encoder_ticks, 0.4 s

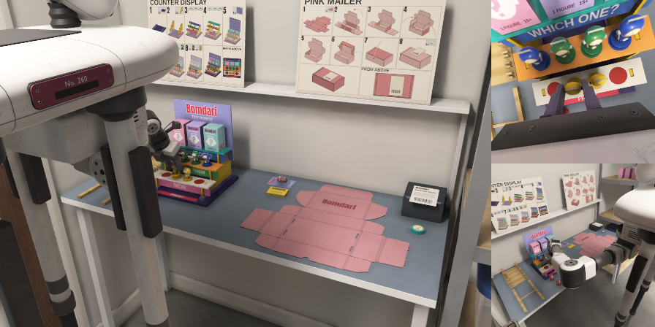R joints -90 98 103 119 105 52 145, 700 219 111, 46 -1 -89, -2 -100 0, 32. Torso joints 678. Base. Camera -387 -658 737, 80 43 -41, 46 -89 -4
1027,3163,3214,3406,3239,2637,3701,32,678,0,0,2048

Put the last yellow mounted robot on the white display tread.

1035,3154,3226,3398,3253,2633,3696,30,678,0,0,2048
